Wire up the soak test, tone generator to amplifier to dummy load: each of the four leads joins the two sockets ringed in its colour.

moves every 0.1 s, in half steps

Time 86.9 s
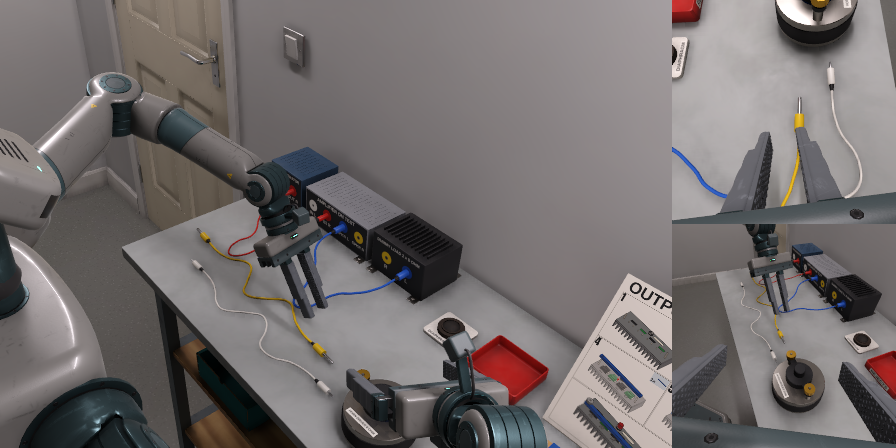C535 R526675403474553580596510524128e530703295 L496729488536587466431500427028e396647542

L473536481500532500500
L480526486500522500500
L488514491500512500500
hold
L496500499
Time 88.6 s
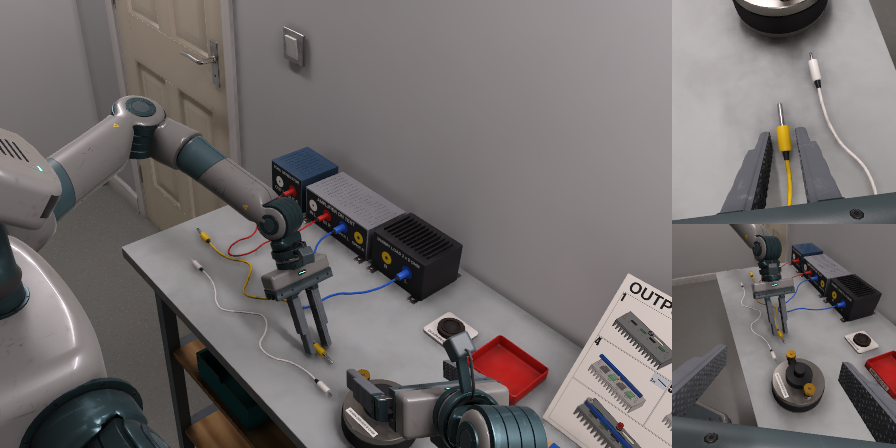C535 R526675403474553580596510524128e530703295 L499744479530587461421500438028e405658540

hold
hold
L498498499500500500473
hold
hold
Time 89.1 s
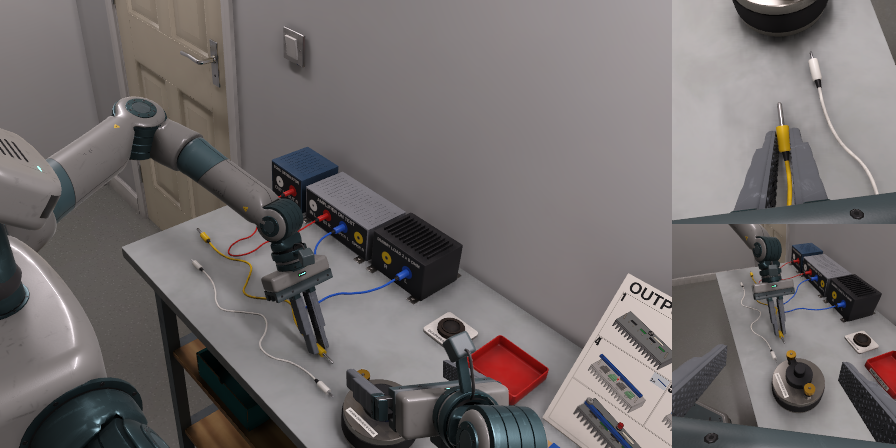C535 R526675403474553580596510524128e530703295 L499745479530587461421500438014e406658540

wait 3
L497488501
L497474501501498498500e497482501
Re501500503 L502454507501488498500e493466502
L505438515500478500500e488454502
L508428523500466500500e482442502
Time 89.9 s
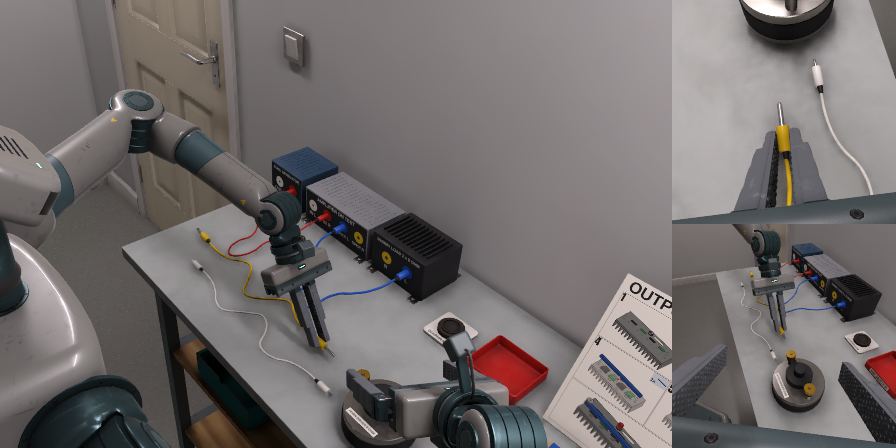C535 R526675403474553580596510524128e530703295 L499739480533587463425500434014e404653540

L510422530500458500500
L511422532500454500500
L512424535500452500500
L515430538500452500500
L517438543500450500500
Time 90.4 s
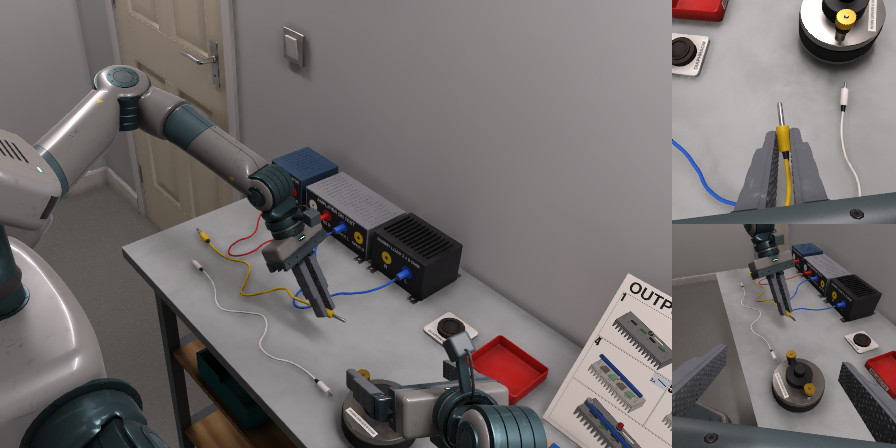C535 R526675403474553580596510524128e531703295 L502724486542587475448500415014e400641540

L519450550500450500500
L521458556500450500500
L525468562500450500500e506470491
L527478567500450500500e513474490
L530486572502450501500
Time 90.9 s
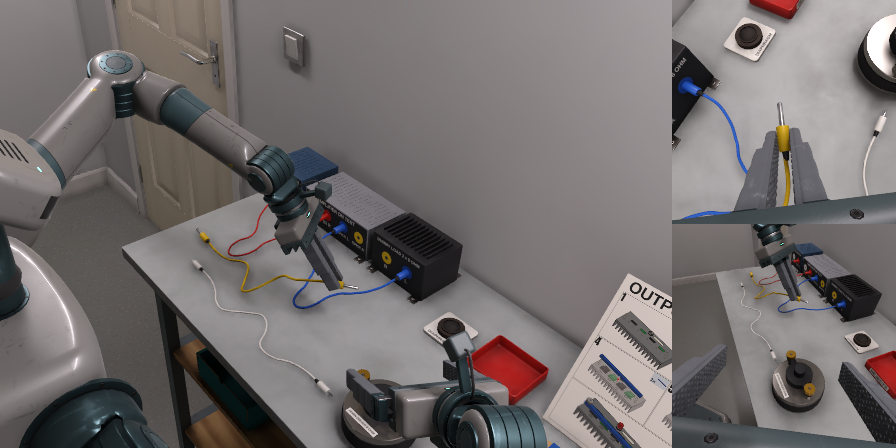C535 R526675403474553580596510524128e531703295 L507716498548587490480500402014e400634539

L529494574502450501500
L531502574503450499500
L529510574501450498500
L527520569501450498500
L526530566500450500500
